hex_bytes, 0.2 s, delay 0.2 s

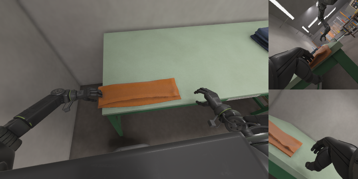R 337 502 273, -21 82 53, -12 -56 82, 36, tips 13 15 104, 18 63 105, 3 63 105, -10 64 102, -23 66 92. L -223 576 307, 68 73 12, -72 69 -13, 54, tips 13 -6 105, 18 -72 105, 3 -73 105, -11 -73 102, -22 -71 93. Base. Head -9 57. Camera 1370, 0 84 54, 100 0 0

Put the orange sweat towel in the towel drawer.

8008008008008008008DA80080080080080080080080080080080080080080080080A7D58018657FF8007F28007EB8007FE8128018008237FF800826800800800800800800800800800
